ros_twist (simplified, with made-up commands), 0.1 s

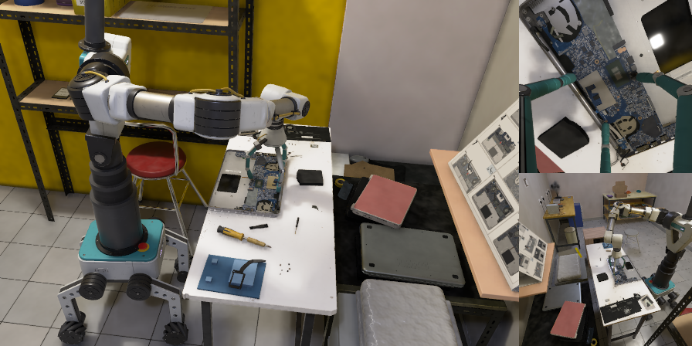R 557 -84 764, 0 1 -100, -38 92 1, 112, tips 0 -61 199, 55 32 200, -55 32 200. Camera 465 -1292 1668, 4 81 -59, 100 -2 4

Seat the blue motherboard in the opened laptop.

twist: {linear: {x: -0.001, y: 0.000, z: 0.020}, angular: {x: 0.00, y: 0.00, z: 0.00}}
gripper: {position: 0.115}
thumb: {thumb_x: 0.000, thumb_y: 0.000, thumb_z: 0.000}
index: {index_x: 0.000, index_y: 0.000, index_z: 0.000}
middle: {middle_x: 0.000, middle_y: 0.000, middle_z: 0.000}
